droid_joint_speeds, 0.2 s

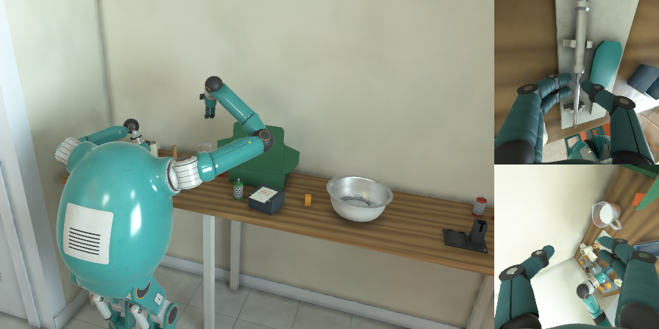R joints 102 66 -35 111 -100 84 37, 550 -110 377, 66 40 -64, -55 -34 -77, 68, tips 0 -43 146, 12 42 146, -12 42 147. L joints 61 56 -31 107 -97 91 -37, 478 166 32, 1 -35 -94, 0 -94 35, 14, tips 0 15 145, 12 -15 146, -12 -16 146. Torso joints 434. Base. Camera -1167 -846 1027, 85 27 -45, 32 -95 3

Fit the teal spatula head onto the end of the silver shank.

[0.00, 0.00, 0.00, 0.00, 0.00, 0.00, 0.00, 0.46, 0.000, 0.000, 0.000, 0.000, 0.000, 0.000, 0.000, 0.000, 0.000, 0.00, -0.01, -0.01, -0.01, -0.01, -0.01, 0.00, 0.88, 0.000, 0.000, 0.000, 0.000, 0.004, 0.005, 0.000, 0.007, 0.005, 0.000, 0.000, 0.000, 0.00]
